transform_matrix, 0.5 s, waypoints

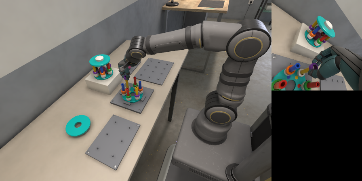R 482 -16 111, 0 0 -100, 89 -46 0, 19, tips 13 24 105, 18 54 105, 4 56 105. Base. Camera 163 454 545, 36 -63 -68, -90 -44 -7
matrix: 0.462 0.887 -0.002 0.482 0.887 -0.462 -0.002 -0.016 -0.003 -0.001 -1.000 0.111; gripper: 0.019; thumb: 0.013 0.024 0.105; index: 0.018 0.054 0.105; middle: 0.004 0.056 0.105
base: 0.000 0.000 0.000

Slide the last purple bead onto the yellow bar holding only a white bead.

matrix: 0.462 0.887 -0.002 0.482 0.887 -0.462 -0.001 -0.016 -0.002 -0.001 -1.000 0.066; gripper: 0.004; thumb: 0.013 0.030 0.103; index: 0.018 0.051 0.105; middle: 0.004 0.053 0.104
